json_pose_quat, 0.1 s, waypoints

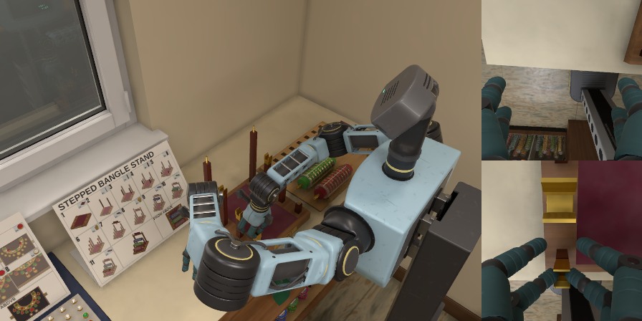R 402 71 114, 17 0 -99, -6 -100 -1, 30, tips 19 -23 131, 19 23 131, -19 12 128, -19 -12 128. L 368 301 256, 0 0 -100, 0 -100 0, 112, tips 19 66 131, 19 -66 131, -19 -66 131, -19 66 131. Base. Camera -126 751 1174, 48 -57 -66, -76 -65 0
{"right": {"position": [0.402, 0.071, 0.114], "rotation": [0.000, -0.996, 0.029, -0.086], "gripper": 0.030, "thumb": [0.019, -0.023, 0.131], "index": [0.019, 0.023, 0.131], "middle": [-0.019, 0.012, 0.128], "ring": [-0.019, -0.012, 0.128]}, "left": {"position": [0.368, 0.301, 0.256], "rotation": [0.001, 1.000, 0.000, -0.001], "gripper": 0.112, "thumb": [0.019, 0.066, 0.131], "index": [0.019, -0.066, 0.131], "middle": [-0.019, -0.066, 0.131], "ring": [-0.019, 0.066, 0.131]}, "base": [0.000, 0.000, 0.000]}

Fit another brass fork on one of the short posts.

{"right": {"position": [0.401, 0.071, 0.110], "rotation": [-0.002, -0.996, 0.032, -0.088], "gripper": 0.029, "middle": [-0.019, 0.002, 0.124], "ring": [-0.019, -0.002, 0.124]}, "left": {"position": [0.368, 0.300, 0.256]}, "base": [0.000, 0.001, 0.000]}
